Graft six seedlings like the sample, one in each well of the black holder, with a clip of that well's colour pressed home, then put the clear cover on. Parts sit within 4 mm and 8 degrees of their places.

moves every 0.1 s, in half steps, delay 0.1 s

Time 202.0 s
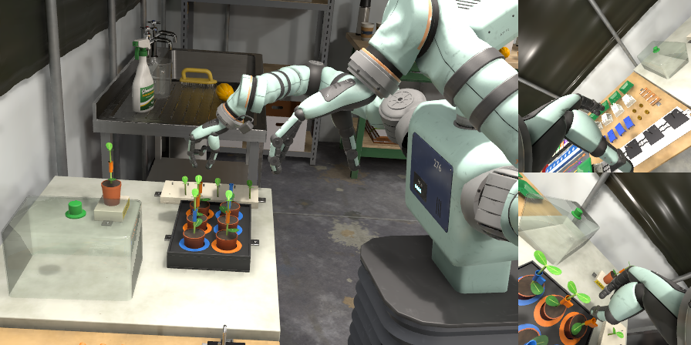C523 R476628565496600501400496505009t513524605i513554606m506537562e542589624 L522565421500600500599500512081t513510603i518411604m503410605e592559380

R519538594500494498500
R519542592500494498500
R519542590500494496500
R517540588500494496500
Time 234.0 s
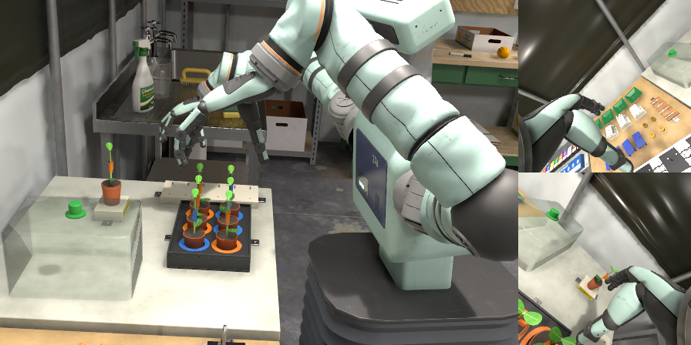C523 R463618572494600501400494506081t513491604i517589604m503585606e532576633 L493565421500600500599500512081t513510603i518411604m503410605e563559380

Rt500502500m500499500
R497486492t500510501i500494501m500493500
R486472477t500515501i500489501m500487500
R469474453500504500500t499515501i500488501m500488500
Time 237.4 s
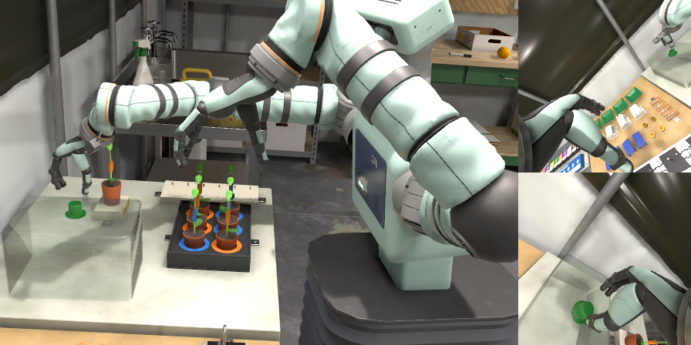C523 R417622510500600500406500534044t513511605i518568605m503568605e485587562 L493565420500600500599500512081t513510603i518411604m503410605e563559380

R504532502
R504534502498500500500
R502528502
R502520502
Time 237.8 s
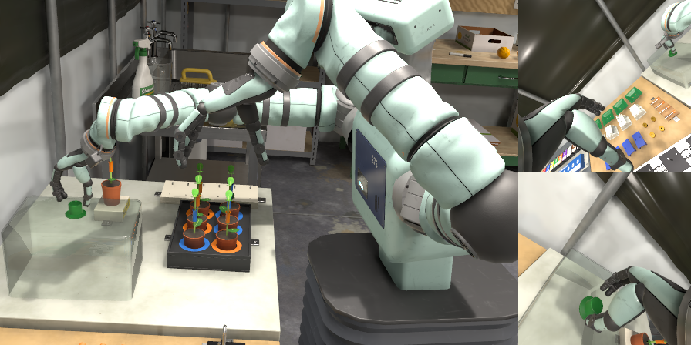C523 R418629510500600500406500534044t513511605i518568605m503568605e485591563 L493565420500600500599500512081t513510603i518411604m503410605e563559380

R504510502
hold
hold
hold
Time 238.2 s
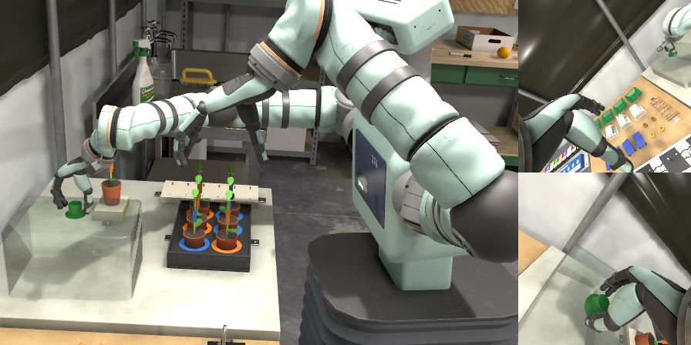C523 R418632510500600500406500534044t513511605i518568605m503568605e485593563 L493565420500600500599500512081t513510603i518411604m503410605e563559380

Rt500505500i500495500m500495500
hold
Ri500495500m500495500
Rt500504500i500495500m500495500
Rt500504500i500494500m500495500
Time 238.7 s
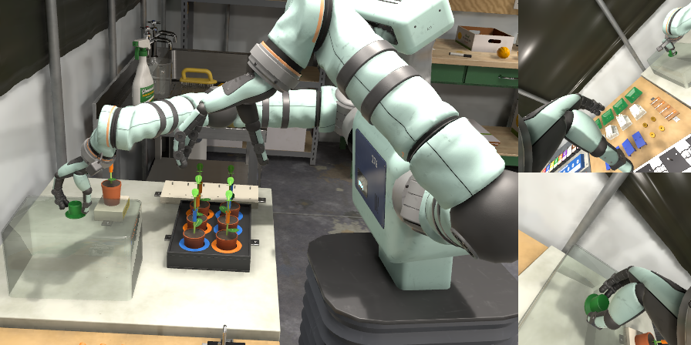C523 R418632510500600500406500534035t513515605i518563605m503562605e485593563 L493565420500600500599500512081t513510603i518411604m503410605e563559380

Rt500504500i500494500m500495500
Rt500504500i500494500m500495500
Rt500505500i500494500m500495500
Rt500505500i500494500m500495500
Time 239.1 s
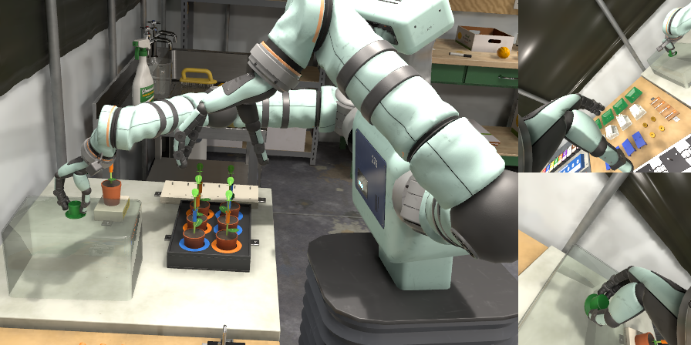C523 R418632510500600500406500534024t513520605i518556606m503556605e485593563 L493565420500600500599500512081t513510603i518411604m503410605e563559380

Rt500505500i500498500m500500499
Rt501509498i500494498m500498499
Rt501518495i499489496m500495498
Rt502521493i499486495m500492498
Rt501516495i499489496m500494498
Rt501517495i500488496m501492498
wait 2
R502474502
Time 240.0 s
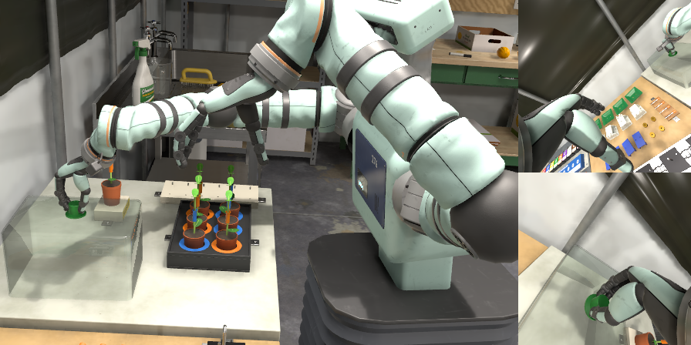C523 R418632510500600500406500534018t513523605i518552605m504554606e485593563 L493565420500600500599500512081t513510603i518411604m503410605e563559380

R504450502
R506428505t501520493i498487495m500492496
R509414507t502519494i498488496m500492497
R515408512t502521492i499487495m500491496
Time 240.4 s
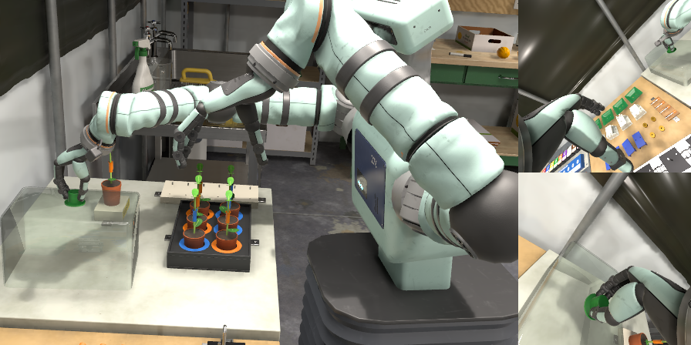C523 R418623510500600500406500534018t513523605i518552605m504554606e485588563 L493565420500600500599500512081t513510603i518411604m503410605e563559380

R521410514t502524491i499485494
R528414519i499484494m500490496
R536420524500498500500
R541428530500496500500
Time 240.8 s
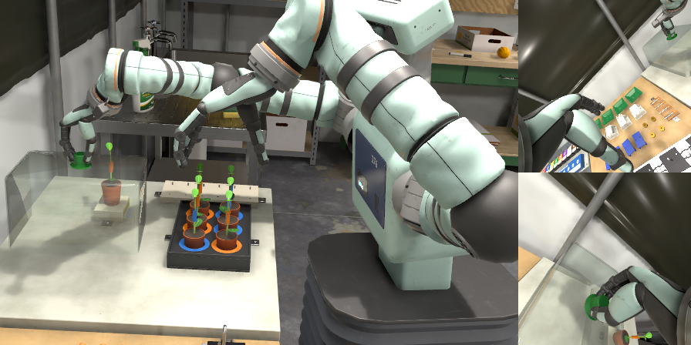C523 R422604513500600500406500534017t513523604i518552605m503554606e486579565 L493565420500600500599500512081t513510603i518411604m503410605e563559380

R545438531500492500500
R540456526500480500500
R532470523500470498500
R530478521500464498500
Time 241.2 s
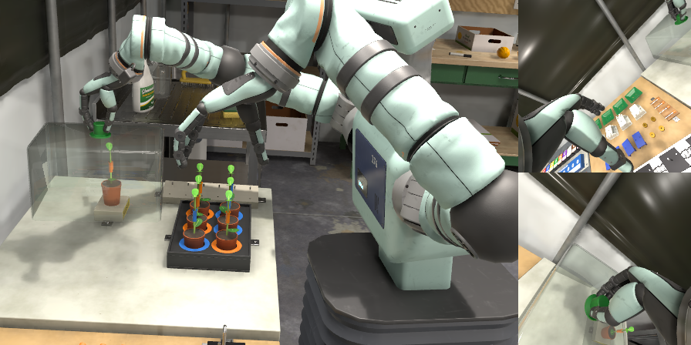C523 R430591518499600500403499526017t513523604i518552605m503554605e488573575 L493565420500600500599500512081t513510603i518411604m503410605e563559380

R532478521500464498500
R536478524500464500500
R538480526500462500500
R539482528500462498500
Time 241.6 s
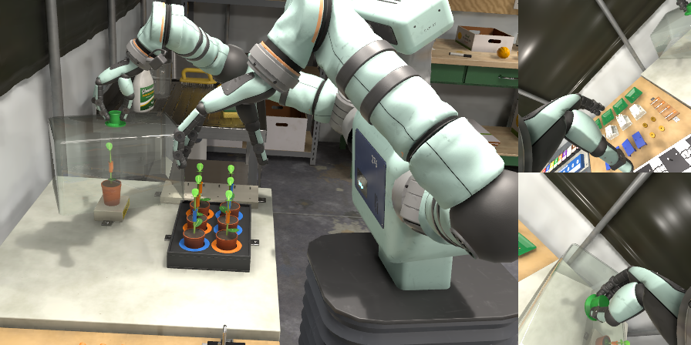C523 R437587523499600500400499499017t513523604i518552605m503554605e490574586 L493565420500600500599500512081t513510603i518411604m503410605e563559380

R543484530500464498500
R547484533500464500500
R551486533500462500500
R553490535500462498500
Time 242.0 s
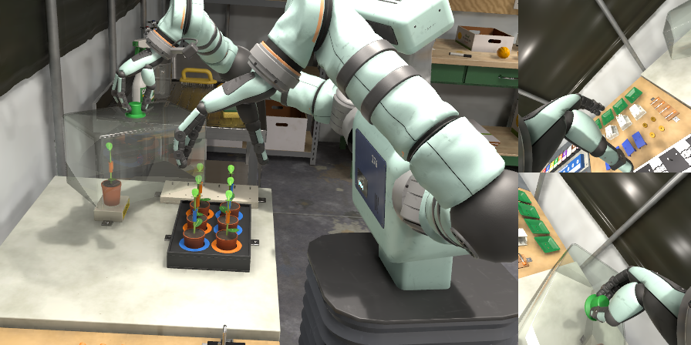C523 R446584529499600500404499470017t513523604i518552605m503554605e493577597 L493565421500600500599500512081t513510603i518411604m503410605e563559380

R554490538500464498500
R556490538500464498500
R558492538500462498500
R558492538500462498500e526520539
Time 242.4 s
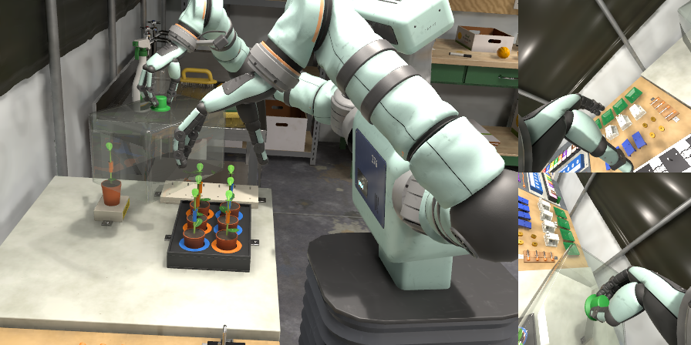C523 R458583537499600500417499445017t513523604i518552605m503554605e499580608 L493565421500600500599500512081t513510603i518411604m503410605e563559380

R556492538500464498500
R555492536500464498500
R555494534500462498500
R549498531500462498500
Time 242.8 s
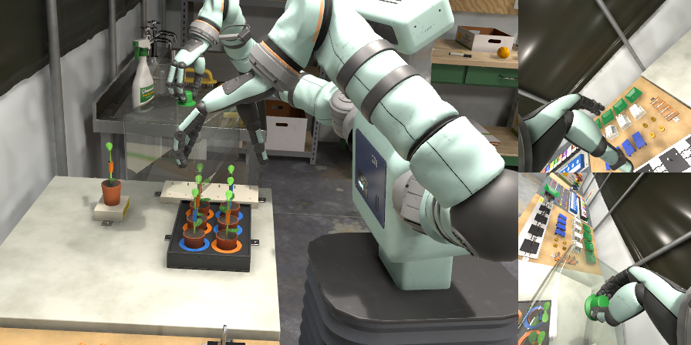C523 R470582545499600500435499424017t513523604i518552605m503554605e506583617 L493565421500600500599500512081t513510603i518411604m503410605e563559380

R543500528500464498500
R540508526500470498500e518520518
R536518524500476498500e518528518
R530544519500486498500e522544520
